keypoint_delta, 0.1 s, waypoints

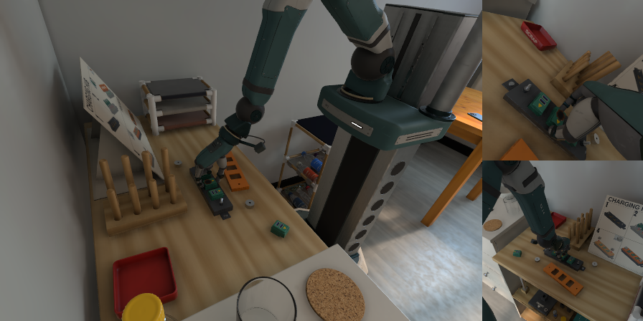R -53 485 560, -3 100 5, -88 0 -47, 20, tips 15 22 124, 15 71 125, 6 44 69. Camera 1298, 5 58 81, 100 -8 0

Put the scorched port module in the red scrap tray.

R500490500487500493513500506t501508499i501492499m500500501
